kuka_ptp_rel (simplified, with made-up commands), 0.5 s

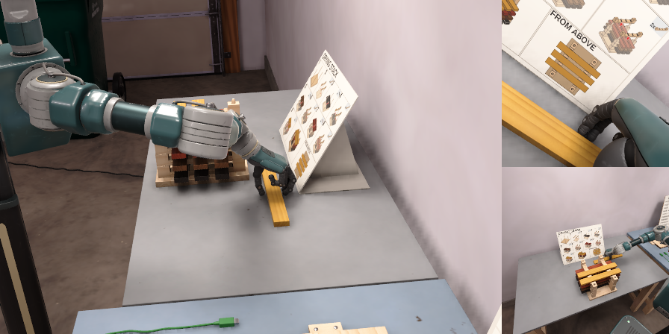R joints 84 49 -109 106 38 -68 98, 565 -186 16, 0 0 -100, 93 -37 0, 45, tips 15 17 124, 24 76 125, 7 77 126, -10 41 66, -21 39 60. Torso joints 666. Base. Camera -91 -1406 796, 39 80 -46, 89 -46 -5

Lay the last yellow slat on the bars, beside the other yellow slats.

GRIP(33.5)
SET_thumb({thumb_x -0.1, thumb_y 4.4, thumb_z 0.0})
SET_index({index_x 0.0, index_y -5.8, index_z 0.0})
SET_middle({middle_x 0.0, middle_y -7.3, middle_z 0.0})
